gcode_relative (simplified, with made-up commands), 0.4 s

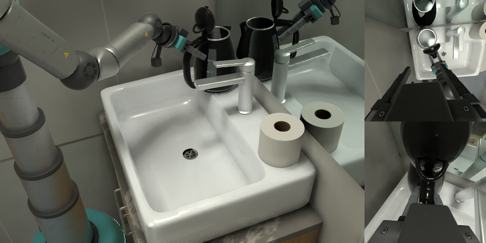R 547 89 285, 69 25 -68, 34 -94 0, 29. L 541 128 521, 0 0 -100, 0 -100 0, 80. Camera 170 -913 904, 23 74 -64, 94 -34 -6

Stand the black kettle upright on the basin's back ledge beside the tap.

T1 G91 G1 X-0.2 Y-0.1 Z-0.9 A-0.4 B1.0 C0.0 S59.8
